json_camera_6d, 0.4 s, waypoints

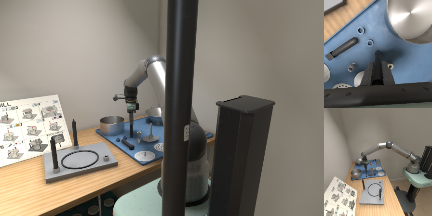R -180 82 1291, -2 96 29, -19 -29 94, 17. Base. Camera 567, 2 -96 -29
{"arm": {"position": [-0.180, 0.082, 1.291], "rotation": [-0.982, 0.035, -0.187, -0.189, -0.287, 0.939], "gripper": 0.017}, "base": [0.000, 0.000, 0.000]}

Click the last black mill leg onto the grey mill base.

{"arm": {"position": [-0.189, 0.039, 1.238], "rotation": [-0.982, 0.034, -0.187, -0.189, -0.289, 0.938], "gripper": 0.000}, "base": [0.000, 0.000, 0.000]}
